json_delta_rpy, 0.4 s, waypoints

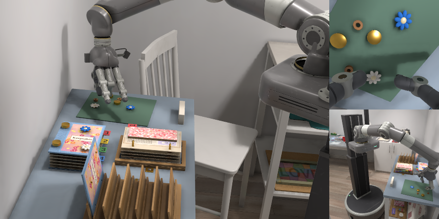R 725 185 56, -17 12 -98, -87 44 20, 41, tips 0 -39 164, 30 125 157, 0 25 160, -30 125 157. Base. Camera -428 1441 866, 51 -73 -45, -79 -60 7

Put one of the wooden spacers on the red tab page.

{"arm": {"position": {"x": 52.9, "y": -21.9, "z": -10.7}, "rotation": {"roll": -4.5, "pitch": -5.6, "yaw": 6.9}, "grip": 0.19, "thumb": {"thumb_x": 0.0, "thumb_y": 12.5, "thumb_z": -6.1}, "index": {"index_x": 0.0, "index_y": -0.4, "index_z": 0.4}, "middle": {"middle_x": 0.0, "middle_y": -2.1, "middle_z": 0.1}, "ring": {"ring_x": 0.0, "ring_y": -0.1, "ring_z": 0.0}}, "base": {"forward": 0.2, "left": 0.0, "turn_left": 0.0}}
